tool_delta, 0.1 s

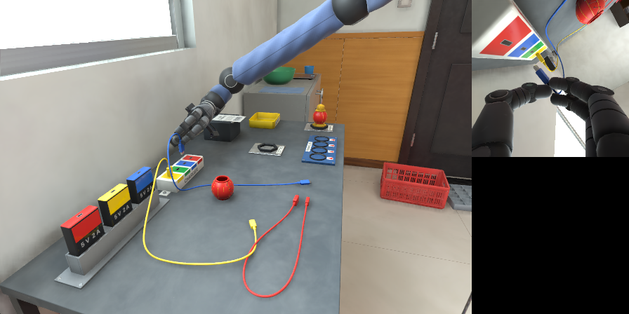R -169 282 773, -33 17 -93, 70 -62 -36, 0, tips 0 -9 158, 15 7 160, -15 11 159. Base. Camera 397, -1 40 91, 100 3 0

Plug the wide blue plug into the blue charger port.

R510492502499501501501t500502499i500497499m500500501 B500500500
